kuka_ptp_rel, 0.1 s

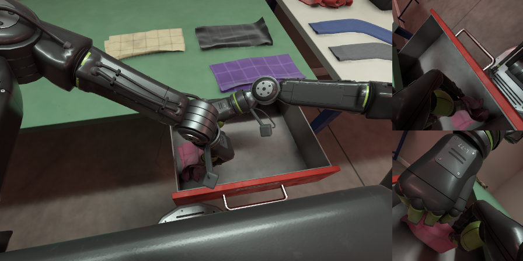R joints 65 55 -92 112 120 -32 -66, 367 -71 785, 2 35 -93, 0 93 35, 0, tips 18 31 124, 20 47 125, 5 46 125, -12 47 121, -28 49 109. L joints 98 1 -115 115 74 -51 29, 269 -76 784, 6 35 -93, -1 94 35, 0, tips 14 -37 125, 22 -52 126, 4 -51 127, -13 -47 121, -28 -49 109. Torso joints 341. Base. Head -10 60. Camera 88 -13 1293, 49 -8 -87, -17 -99 0

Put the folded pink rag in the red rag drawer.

R: PTP_REL {A1 -1.79, A2 0.81, A3 1.06, A4 -1.08, A5 1.79, A6 -0.87, A7 -3.26}
L: PTP_REL {A1 -2.12, A2 -1.24, A3 0.61, A4 -2.13, A5 -0.60, A6 -1.36, A7 -0.40}
